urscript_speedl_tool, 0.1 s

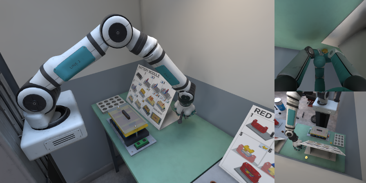R 215 590 718, 9 90 43, -17 -41 89, 25, tips 0 9 132, -14 10 117, 18 25 146, 12 -18 91, -29 -10 147. Base. Camera 656, -5 49 87, 100 10 0

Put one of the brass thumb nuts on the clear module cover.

speedl(in_tool([-0.079, 0.144, 0.151, -0.15, -0.10, -0.50]), a=5)
rq_move(206)
set_thumb([0.000, 0.000, 0.000])
set_index([0.000, 0.000, 0.000])
set_middle([0.000, 0.000, 0.000])
set_ring([0.000, 0.000, 0.000])
set_little([0.000, 0.000, 0.000])
set_base([0.000, 0.000, 0.00])
